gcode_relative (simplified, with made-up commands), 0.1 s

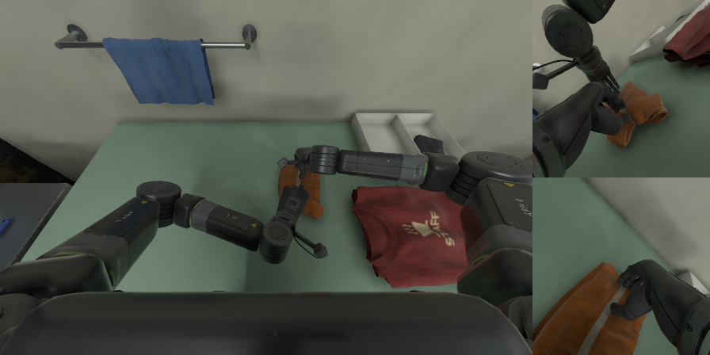R 478 -127 25, 2 -1 -100, 100 8 2, 41, tips 15 18 124, 21 74 125, 4 75 126, -13 75 122, -27 78 109. L 343 -112 38, 44 -20 -88, -79 37 -48, 5, tips 17 -43 122, 21 -63 126, 5 -62 126, -13 -55 122, -27 -56 109. Base. Head 0 54. Camera 82 -1 575, 55 0 -84, 0 -100 0

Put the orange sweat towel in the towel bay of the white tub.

T1 G91 G1 X-0.6 Y0.1 Z-0.9 A0.0 B0.0 C0.0 S36.7
T1 M100 (thumb) 0.4 2.3 0.0
T1 M100 (index) 0.0 -1.5 0.0
T1 M100 (middle) 0.0 -1.0 0.0
T1 M100 (ring) 0.0 -3.4 0.0
T1 M100 (little) 0.0 -3.4 0.0
T2 G91 G1 X0.0 Y0.0 Z0.0 A0.0 B0.0 C0.0 S0.0
